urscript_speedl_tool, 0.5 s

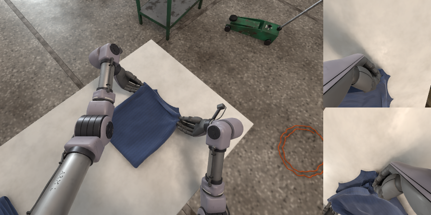R 87 656 202, -90 20 40, 18 98 -9, 0, tips 15 49 120, 21 57 126, 5 57 126, -11 49 122, -29 51 110. L -97 657 380, 92 27 -30, 26 -96 -8, 0, tips 15 -52 119, 22 -60 126, 5 -57 126, -11 -50 122, -29 -52 110. Base. Camera 717, 0 93 36, 100 0 0

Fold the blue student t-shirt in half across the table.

speedl(in_tool([0.000, 0.000, -0.010, -0.01, 0.05, 0.04]), a=5) # right
rq_move(255) # right
set_thumb([-0.006, -0.034, 0.024]) # right
set_index([0.002, 0.020, 0.011]) # right
set_middle([0.000, 0.014, 0.007]) # right
set_ring([0.000, 0.007, 0.000]) # right
set_little([0.000, 0.006, 0.000]) # right
speedl(in_tool([0.004, -0.001, -0.002, 0.00, 0.01, -0.03]), a=5) # left
rq_move(255) # left
set_thumb([-0.007, 0.034, 0.024]) # left
set_index([0.001, -0.019, 0.011]) # left
set_middle([0.000, -0.013, 0.007]) # left
set_ring([0.000, -0.007, -0.001]) # left
set_little([-0.001, -0.006, 0.000]) # left
set_base([0.000, 0.000, 0.000])
